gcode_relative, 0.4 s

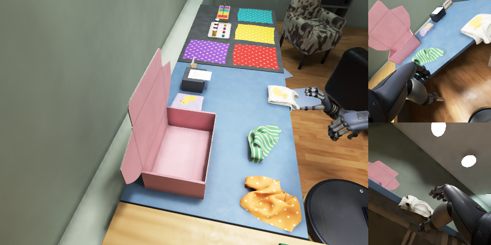R 417 -336 792, 99 2 -11, 11 1 99, 86, tips 15 -4 124, 21 97 125, 4 97 126, -12 98 121, -27 95 107. L 390 3 931, -1 0 -100, -99 11 1, 42, tips 15 -18 125, 21 -76 125, 4 -75 125, -13 -76 121, -28 -78 109. Base. Camera 852 650 1588, 14 -66 -73, -98 -20 -1

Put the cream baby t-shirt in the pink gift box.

T1 G91 G1 X9.4 Y0.6 Z-2.0 A-0.1 B-1.9 C0.0 S85.5
T2 G91 G1 X0.0 Y0.0 Z0.0 A0.0 B0.0 C0.0 S42.2
